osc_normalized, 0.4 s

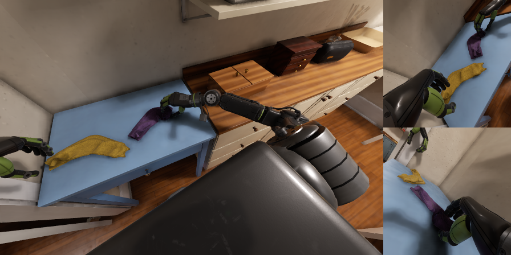R 476 -155 164, 35 43 -83, 52 65 56, 42, tips 15 19 124, 21 75 126, 4 75 125, -12 76 122, -28 78 110. L 402 266 285, 0 1 -100, -84 54 0, 41, tips 15 -19 124, 21 -75 125, 4 -74 125, -13 -75 122, -28 -77 109. Base. Camera 80 -37 641, 46 -29 -84, -53 -85 0

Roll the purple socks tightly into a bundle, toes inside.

[0.006, 0.003, -0.017, 0.000, 0.000, 0.000, 0.35, -0.001, 0.039, 0.000, 0.000, -0.040, 0.000, 0.000, -0.032, 0.000, 0.000, -0.032, 0.000, 0.006, -0.026, 0.000, 0.000, 0.000, 0.000, 0.000, 0.000, 0.000, 0.15, 0.000, 0.000, 0.000, 0.000, 0.000, 0.000, 0.000, 0.000, 0.000, 0.000, 0.000, 0.000, 0.000, 0.000, 0.000, 0.000, 0.000, 0.000]
